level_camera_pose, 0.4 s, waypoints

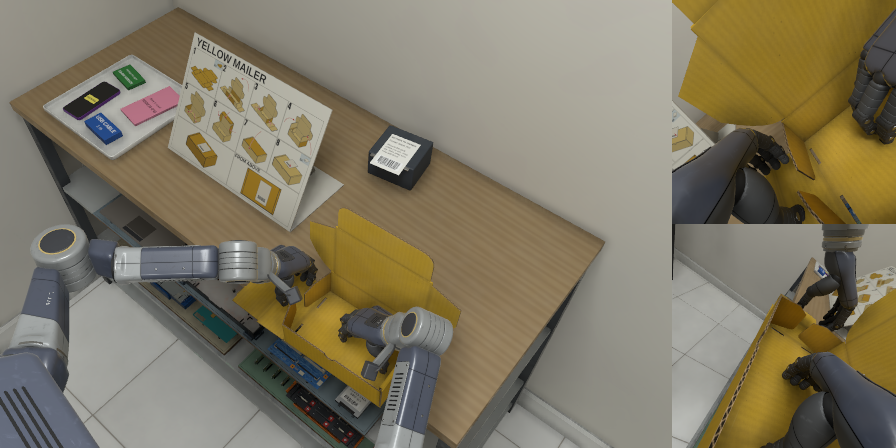R 54 1125 592, -1 100 1, -71 -1 71, 84, tips 15 -4 124, 21 96 125, 4 95 125, -12 96 122, -27 97 106. L -82 1095 715, 0 100 1, -65 1 -76, 52, tips 15 -13 124, 21 -80 126, 4 -81 125, -13 -80 121, -27 -82 109. Base. Camera 2011, 0 78 63, 100 0 0
R513781398499600501429499571084t500500500i500500500m500500500r500500500l500500500 L480774429500600501435501424052t500500500i500500500m500500500r500500500l500500500 B500500500

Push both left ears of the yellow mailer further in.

R514785398499600499429500571082t500502500i500501500m499502502 L482774425500600500438500422072t500513500i500487500m500487500r500487500l500491499
